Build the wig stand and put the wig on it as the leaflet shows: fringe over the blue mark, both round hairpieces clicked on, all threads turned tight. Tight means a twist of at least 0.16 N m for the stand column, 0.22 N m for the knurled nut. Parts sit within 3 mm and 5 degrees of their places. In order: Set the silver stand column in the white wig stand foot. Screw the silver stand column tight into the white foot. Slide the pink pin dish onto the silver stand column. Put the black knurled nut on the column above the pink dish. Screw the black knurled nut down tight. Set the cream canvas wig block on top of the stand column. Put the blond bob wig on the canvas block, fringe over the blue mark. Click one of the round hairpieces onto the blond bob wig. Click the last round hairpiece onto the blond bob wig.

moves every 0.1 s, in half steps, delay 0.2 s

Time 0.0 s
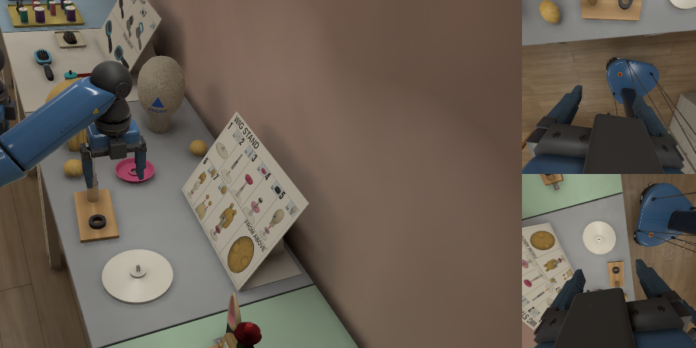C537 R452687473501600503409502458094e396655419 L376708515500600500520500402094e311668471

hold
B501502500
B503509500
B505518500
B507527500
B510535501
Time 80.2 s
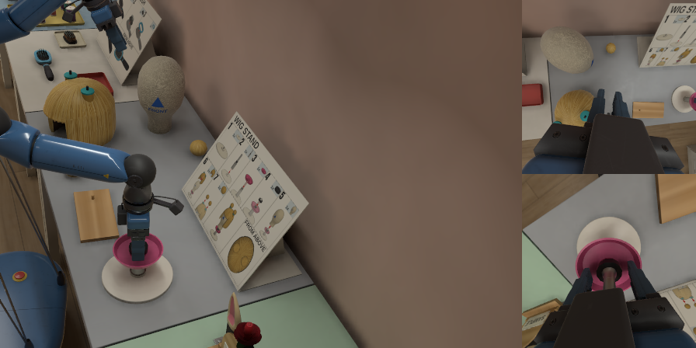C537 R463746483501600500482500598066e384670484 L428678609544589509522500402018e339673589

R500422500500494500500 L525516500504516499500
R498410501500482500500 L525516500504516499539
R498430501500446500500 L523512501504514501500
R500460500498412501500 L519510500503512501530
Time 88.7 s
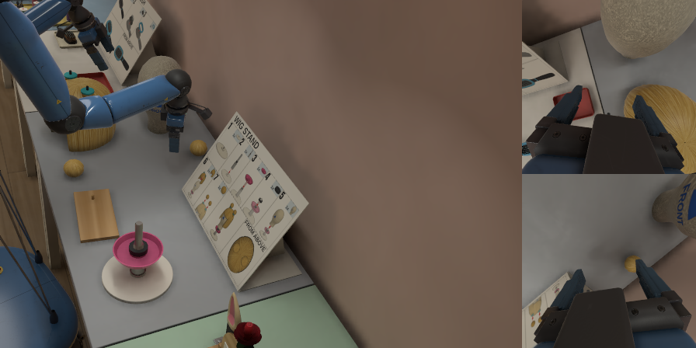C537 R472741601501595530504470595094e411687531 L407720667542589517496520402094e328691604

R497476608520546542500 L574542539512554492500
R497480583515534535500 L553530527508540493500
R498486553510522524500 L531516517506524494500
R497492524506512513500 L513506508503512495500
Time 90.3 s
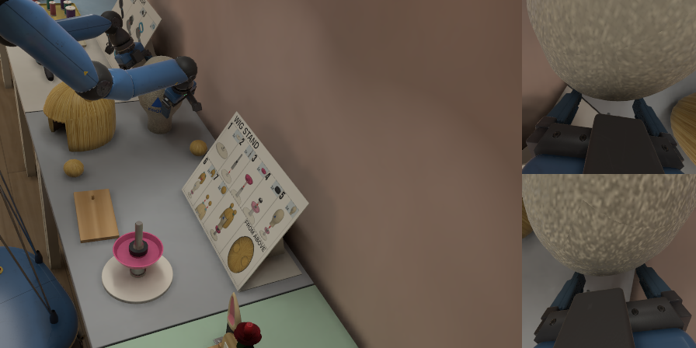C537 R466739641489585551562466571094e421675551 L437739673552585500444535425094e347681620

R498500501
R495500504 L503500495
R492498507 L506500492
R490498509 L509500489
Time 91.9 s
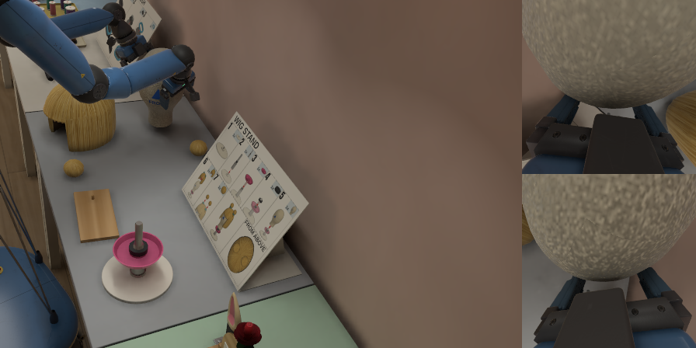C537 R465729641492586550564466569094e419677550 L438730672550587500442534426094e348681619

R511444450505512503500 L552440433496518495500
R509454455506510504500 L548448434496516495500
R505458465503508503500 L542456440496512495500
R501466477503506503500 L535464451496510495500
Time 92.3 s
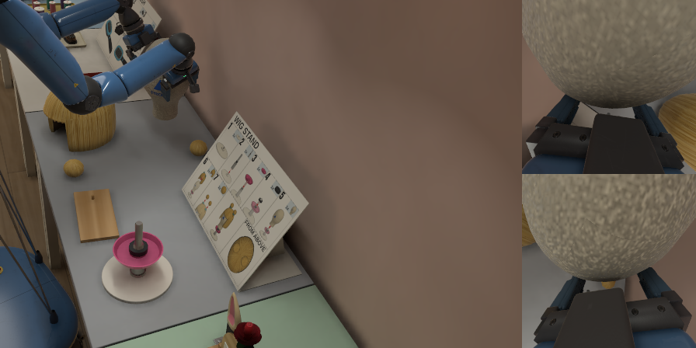C537 R469716629497586551571466562094e416682542 L446717662550587495434534433094e353679618

R498476488 L527474460494508496500
R494488500506500504500 L520484470494506496500
hold
hold
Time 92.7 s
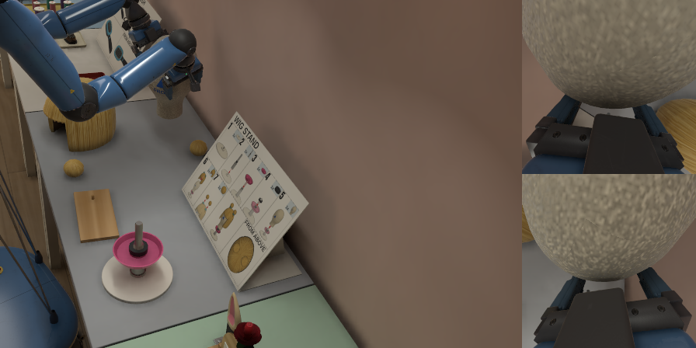C537 R472710620500586551575466557094e416683538 L451710655549587492430534437094e356677617

hold
R485494513
B499500498
R488496514 B497499495
B496498492
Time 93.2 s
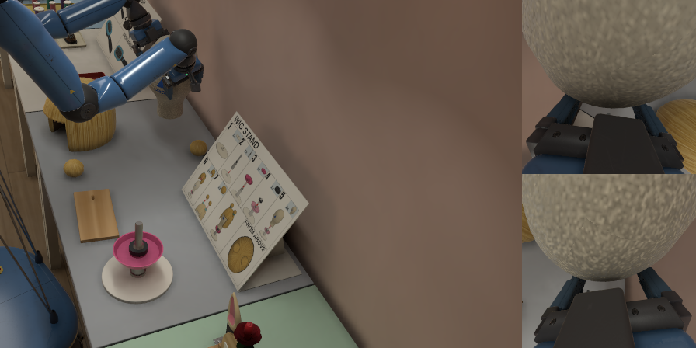C537 R472710619500586551575466557094e416683538 L451710655549587492430534438094e357677617

L510492480 B495498490
B493498487
B492497486
B492497485
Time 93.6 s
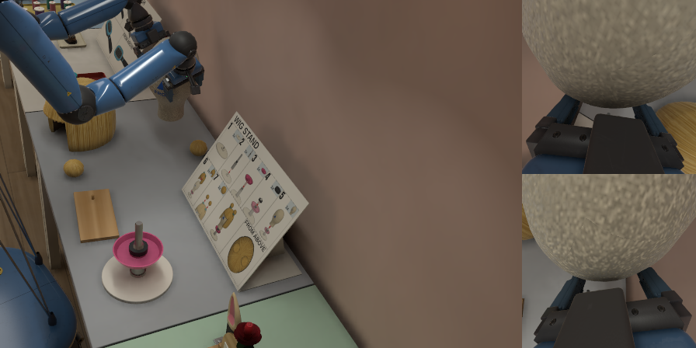C537 R473710616501586551576466555094e415683534 L453710652549587491428534439094e358677615

B492497484
B492497483
B492497484
B492498485
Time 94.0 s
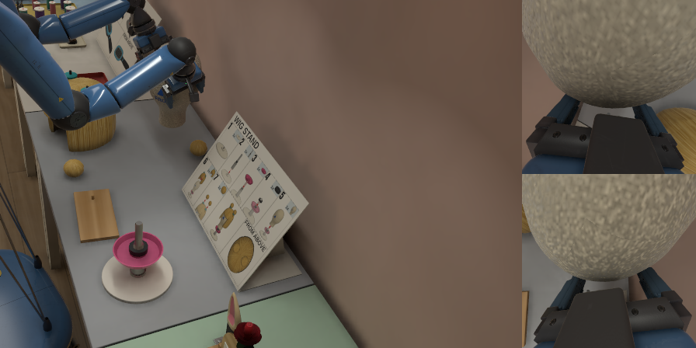C537 R475710605504586551579466551094e413683527 L456710641548587488425534443094e360677611

B492498486
B493498487
B494498488
B495498491
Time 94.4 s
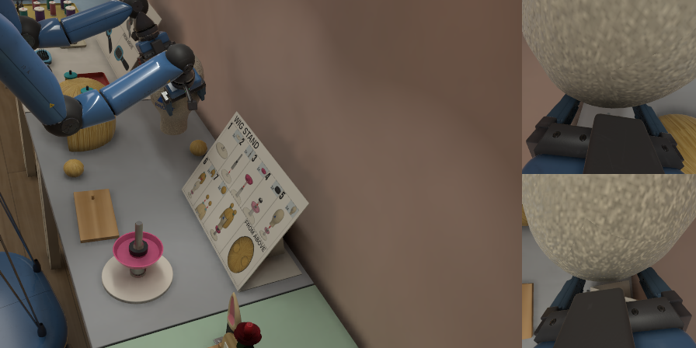C537 R476710596506586551581466548094e411683520 L459710633548587486423534446094e361677606

B497498494
B498499496
hold
B499500498
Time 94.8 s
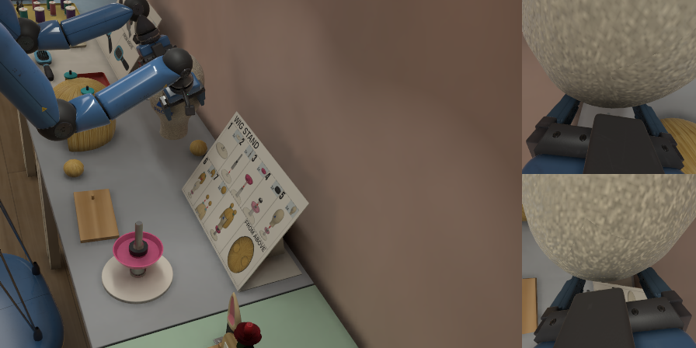C537 R477709589508586550583466545094e409683516 L461710626547587485421534448094e362677603

R488494516504498501500 B498499496
B496499493
B495498491
B494498488
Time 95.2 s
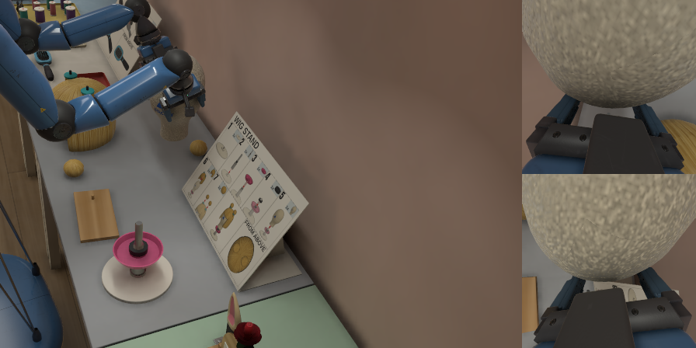C537 R477710587508586550583466544094e409683515 L462710625547587484421534449094e363677602

B493498486
B492497485
L507494481494502496500 B492497485
B492497484
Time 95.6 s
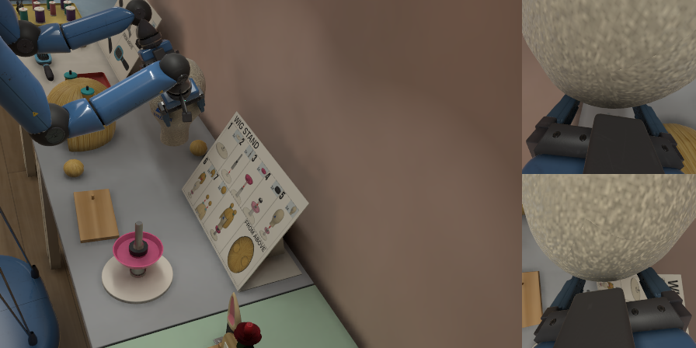C537 R477709579510586550585466541094e407683510 L463710618547587483419534452094e364677599

B492497484
B491497484
B492498485
B493498486
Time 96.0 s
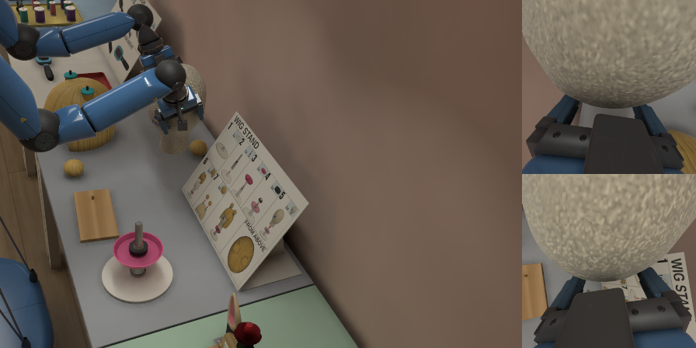C537 R478709569513586549586466537094e404683503 L465710608546587480417534456094e365677594

B494498488
B495498490
B496498493
B497499496
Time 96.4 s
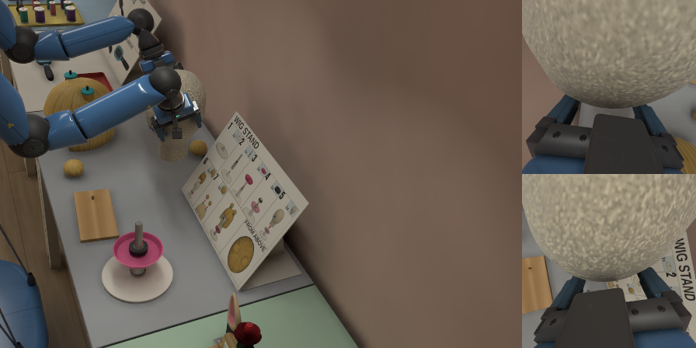C537 R477709560515586549588466534094e400683497 L467710599545587478415534460094e365677590

B499500498
B500500498
B498499496
B497499494
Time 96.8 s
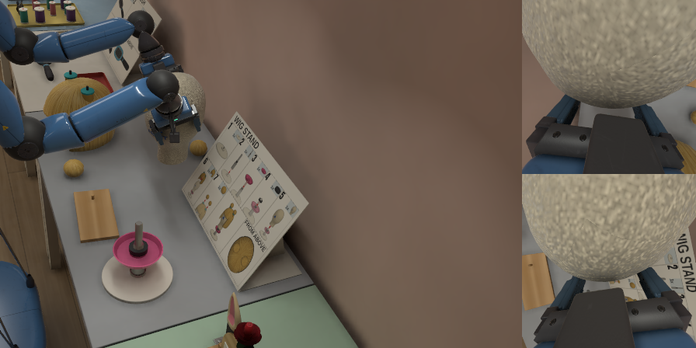C537 R477709556516586548588466532094e399683495 L467710596545587478415534461094e366677588

R492496515 B495499492
B494498489
B493497487
B493497485
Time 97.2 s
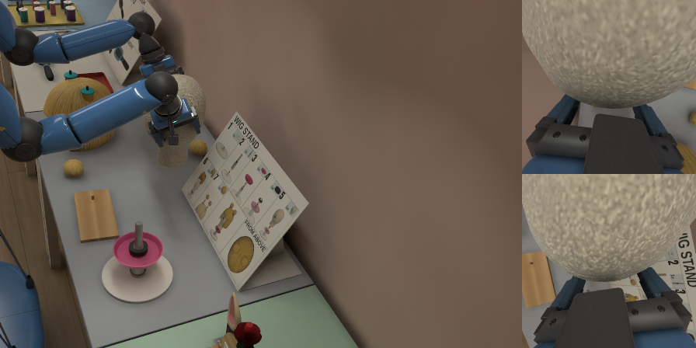C537 R477710553516586548589466531094e398683493 L468710593544587477414534462094e366677586

B492497484
B491497484
B491497484
B492497484
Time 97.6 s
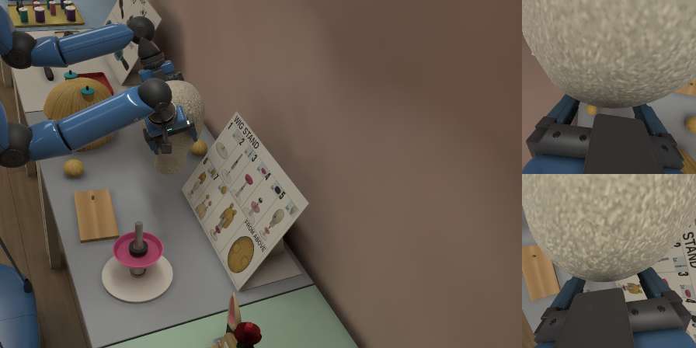C537 R476710543518586547590466527094e394683487 L468710584543587475412534466094e367677582

B492498485
B493498486
B494498487
B495498490
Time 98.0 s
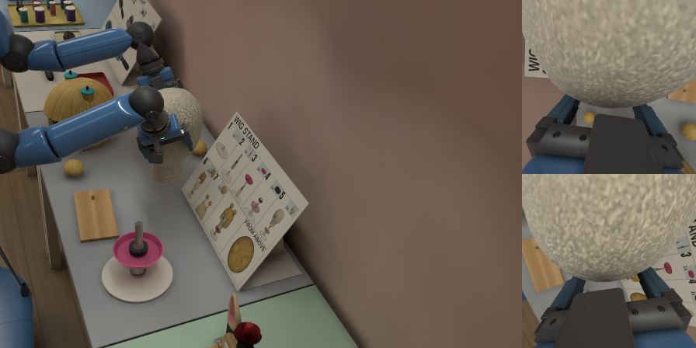C537 R474709533521586546591466522094e390683480 L468710574542587473411534470094e367677577

B496498492
B497499495
B498500497
hold
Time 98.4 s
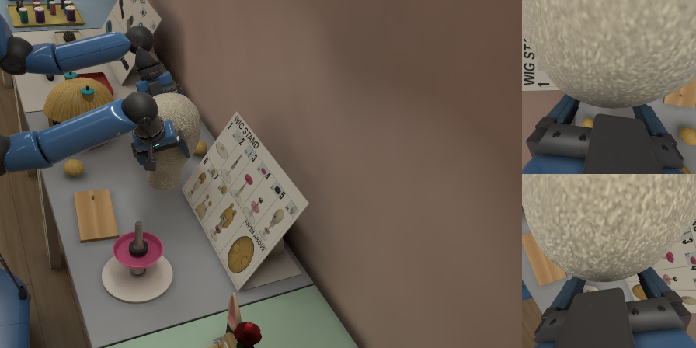C537 R473710526522586546592466519094e387683476 L468710567541587472410534473094e367677573

B498499496
B496498493
B495498490
B494498487
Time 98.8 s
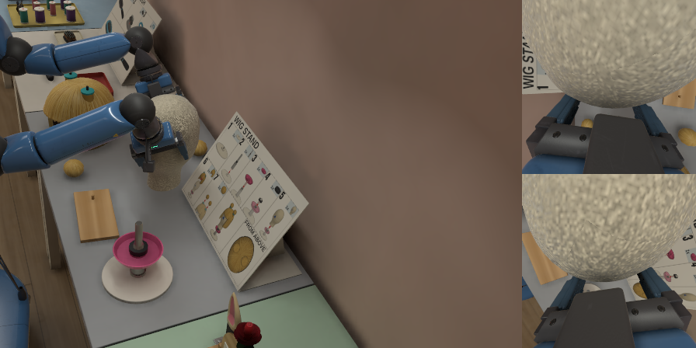C537 R472709525523586545592466519094e386683475 L468710566541587471410534474094e367677572

B492497485
B491497485
B492497485
B493498485
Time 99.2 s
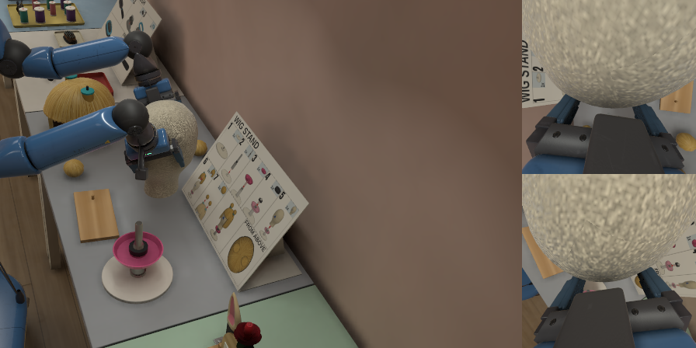C537 R470710516524586544593466515094e382683470 L468710557540587470409534478094e367677568

B493498487
B494498489
B496498492
B498499496
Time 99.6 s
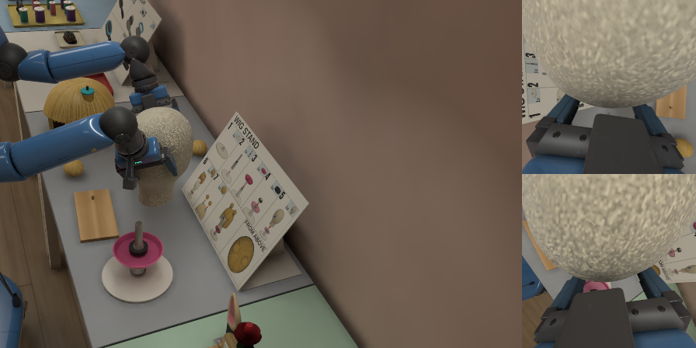C537 R468709508526586543593466511094e377683465 L467710549538587468408534481094e366677564

hold
hold
R497490516504502501500 L505490475493508498500
R494484506506508500500 L510482467493514498500
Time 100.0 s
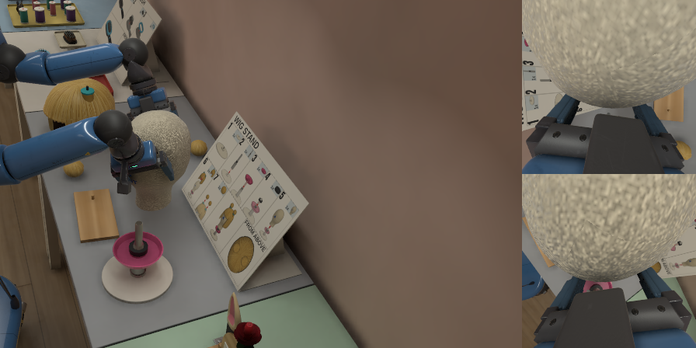C537 R466709504527586543594466509094e376683464 L466710545538587467408534483094e366677562

R491476499506514500500 L514474460493520498500
R489472493506518500500 L518470452493524498500
R490466489506522500500 L520464445496528499500
R488462489504526499500 L523460442496530499500
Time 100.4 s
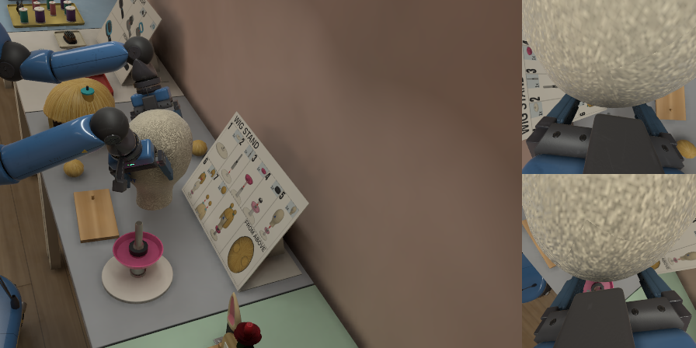C537 R466707502530586541594466502094e374684463 L469707543535586464406534490094e370674562

R490462489504526499500 L521462441494530500500
R490464489506526498500 L520464439492532501500
R491462486506526498500 L519462435494532500500
R492462482506526498500 L517462429494532500500
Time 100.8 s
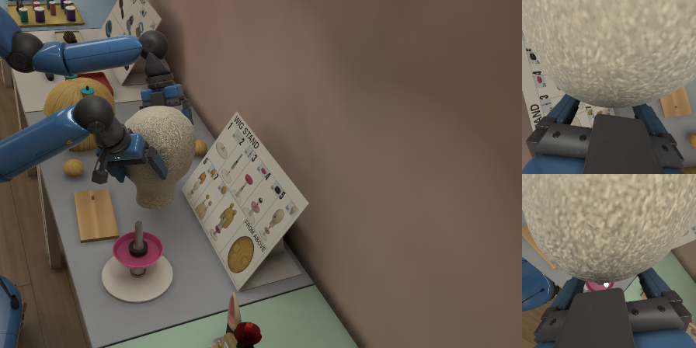C537 R463700496537586534593466484094e371686462 L474700535528587458406534509094e380666560

R490462476506526498500 L513462422494532502500
R488462470505526496500 L507462416494530502500
R486462456505520496500 L497464406494524502500
R484464444505512496500 L483468401492516502500
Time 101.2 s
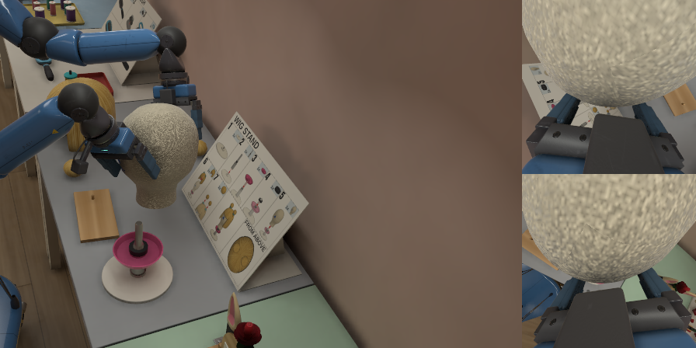C537 R460693489544586525587467464094e369687462 L480693525518587453411534529094e390652557

R486470437503498497500 L470474400492504502500
R491478438503486497500 L459482412494490502500
R499488456504480499500 L460490435494484502500
R506498479506478498500 L468498458492484502500
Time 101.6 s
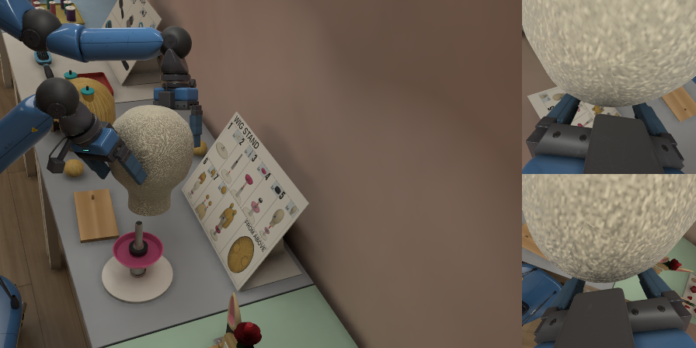C537 R456687475546586521583466455094e367688458 L479687508513586451414534538094e392646549

R511502496506480498500 L476502472492486502500
R511500507504484499500 L481500479494490500500
R508498512503488497500 L483498480494492500500
R507502510506488498500 L484502478494494500500
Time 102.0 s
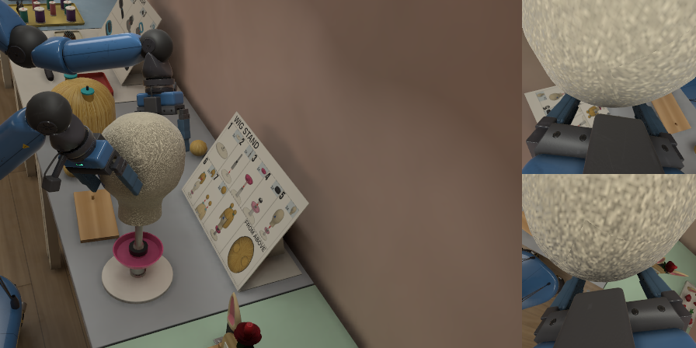C537 R455686465543586527588467467094e369687453 L473687502519586453409534525094e386655546

R507508510506490498500 L486508477494496500500
R504514513 L489512478
R503510516 L491508478
R503502516
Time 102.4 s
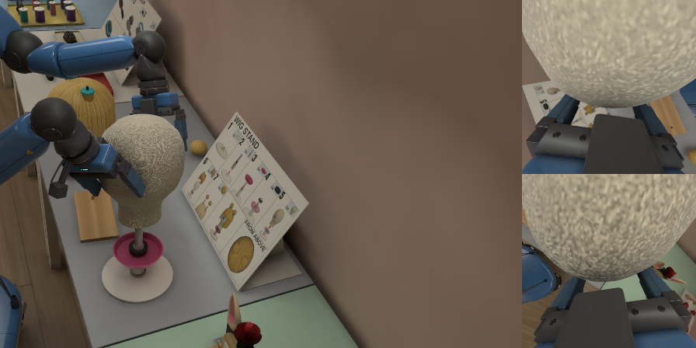C537 R456688464541586530590466474094e370687452 L472688502523586455408534519094e383659545

L491496480
hold
hold
R502498514 L491498478
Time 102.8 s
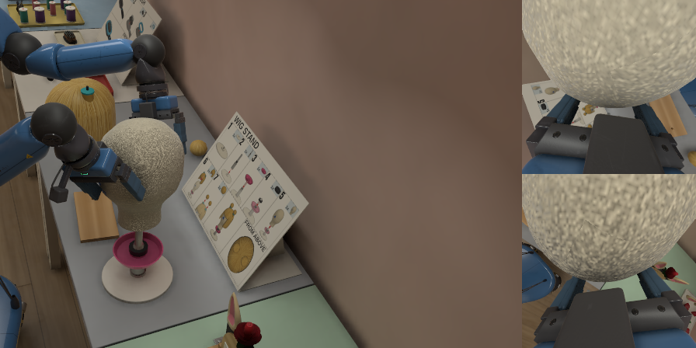C537 R456690464541586530590466474094e369687452 L472690502523586455408534519094e383660545

R502502512 L490500476
R502504512 L490502476
R502504512 L490502476494502500500
R500506515 L491506478
R501508516 L491510478
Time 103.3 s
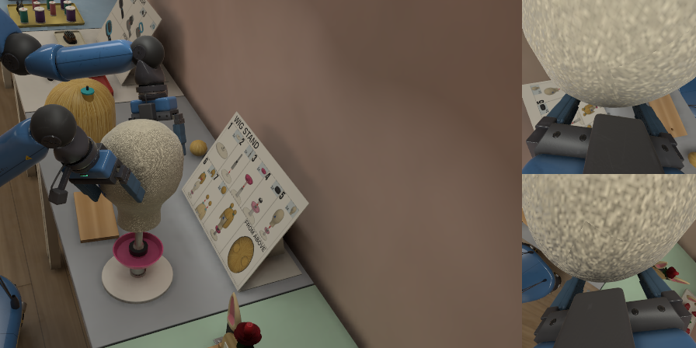C537 R456690464541586530590466474094e368687452 L472690502523586455408534519094e383660545

R503510516 L491510480
R503512516 L491510480
R503512516 L491510480
R503510516 L491510480
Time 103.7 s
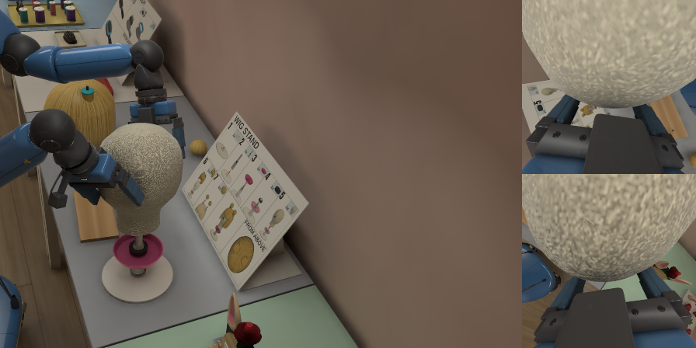C537 R456693464541586530590466474094e367688452 L471693502523586455408534519094e382661545

R503504516 L491504480
hold
R503498516505498496500
hold
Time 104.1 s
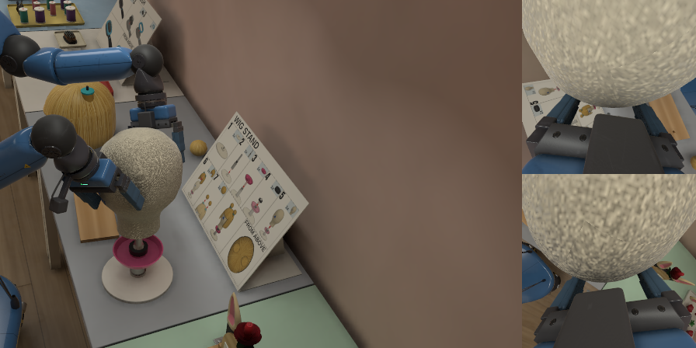C537 R456695464541586530590466474094e365688452 L471696502523586455408534519094e381661545

hold
R503506516 L493506477
R503518516 L493518479
R503526516 L491526480
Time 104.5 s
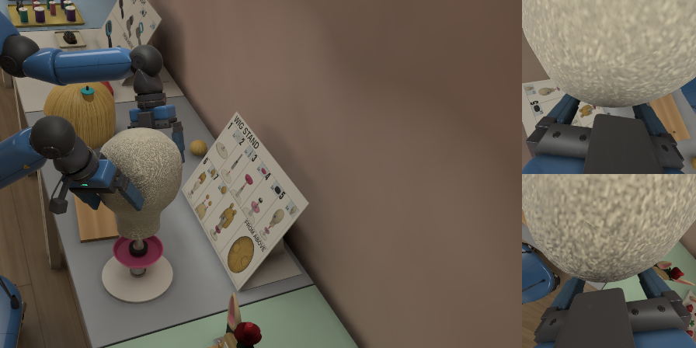C537 R456696464541586530590466474094e365689452 L471696502523586455408535519094e381662545

R503528516 L491528480
R503526516 L491526480
R503522516 L491522480
R503516516 L491516480
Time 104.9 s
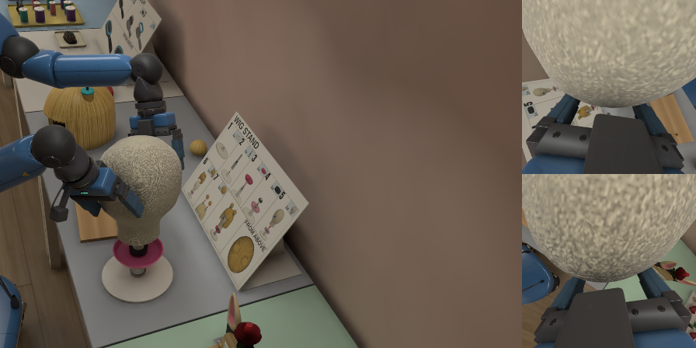C537 R456701464541586530590466474094e362690452 L471701502523586455408535519094e380663546

R503510516 L491510480
R503506516 L491504480
R503502516 L491502480
R503500516
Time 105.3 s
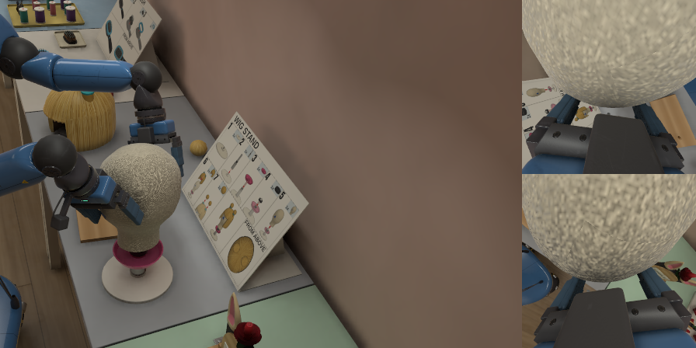C537 R456706464541586530590466474094e360690453 L471706502523586455408535519094e380663546

hold
hold
R501498510 L495498485
R499498503 L498498492
R492498488 L503498510
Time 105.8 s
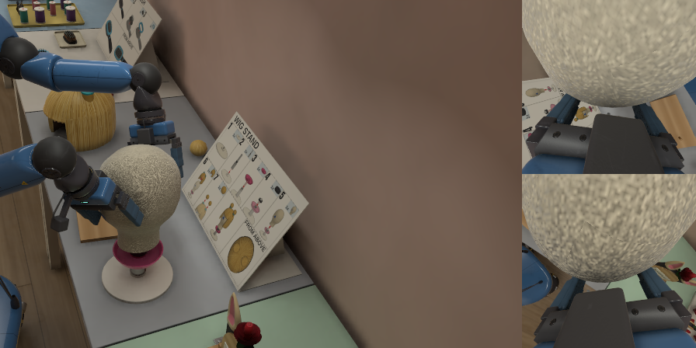C537 R456707464542586530590465474094e360690453 L471706502524586455408535519094e380663546

R488498475 L507498523
R491498478 L507498521
hold
R499500498
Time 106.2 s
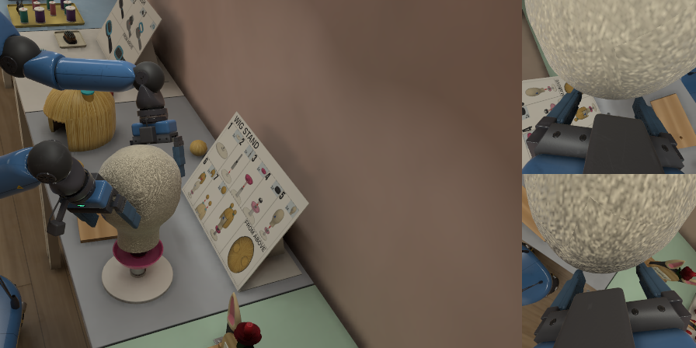C537 R454706461542585532590465474094e358691452 L472706504523585453408535519094e381663547

hold
R499498498 L501498504500498500500
R496494489 L504492518503490501500
R493488479 L508484537506478504490
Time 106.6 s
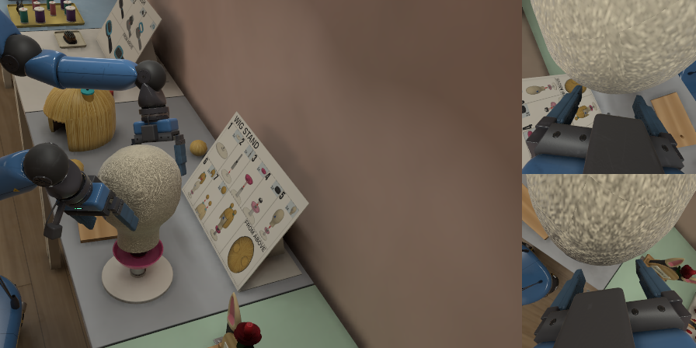C537 R454706460542585532590465474094e358691451 L473706505522585452408535519094e381662548

R493482465 L502476566509452508500
R499480452 L490474592509428510480
R510480440 L463480608509422508500
R521482434 L438488614506424506479
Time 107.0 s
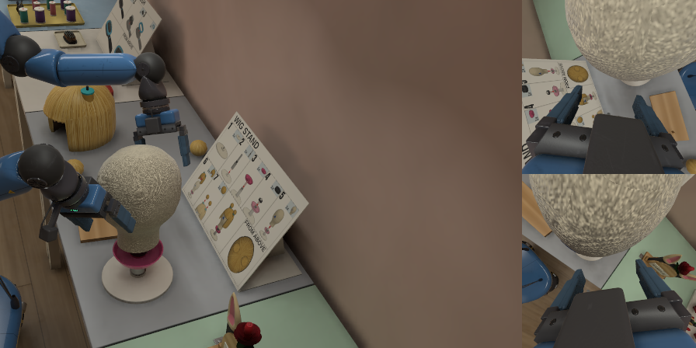C537 R453704455542585532590465474094e358691450 L474703513528588461405531501094e379665550

R522484438 L422496609503432503500
R521488447 L414500603501440502488
R515490462 L409504601499444503500
R508492474 L406504600499446503490
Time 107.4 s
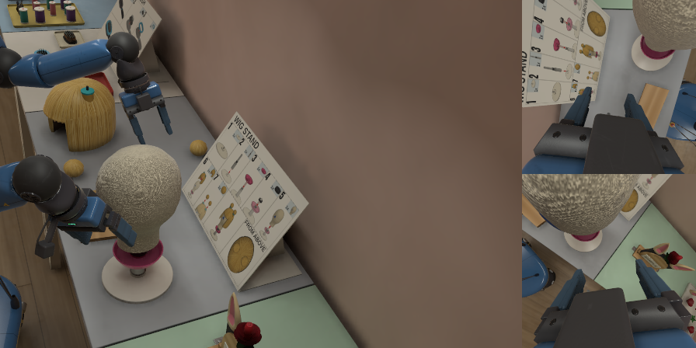C537 R457700441542585532590465474094e365688445 L462700537540590484418528451062e365678555

R505494488 L404506598500448500500
R501498496 L403508596499448498492
L401508597499448498500
L401506597501448496500
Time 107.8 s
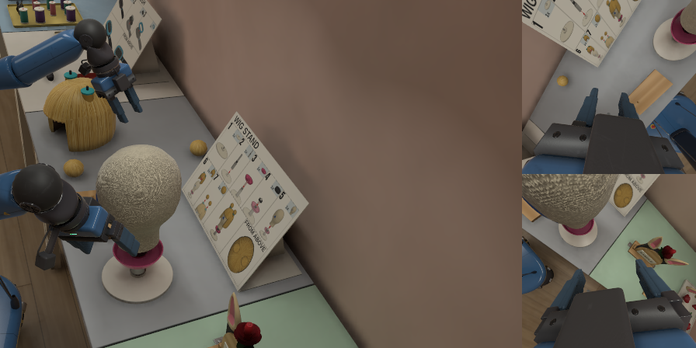C537 R459699435542585532590465474094e368686442 L442701559543590501444527422040e347687560

L400508595502448493500
L400508595501448491500
L402506593500446487500
L402506593500442481500
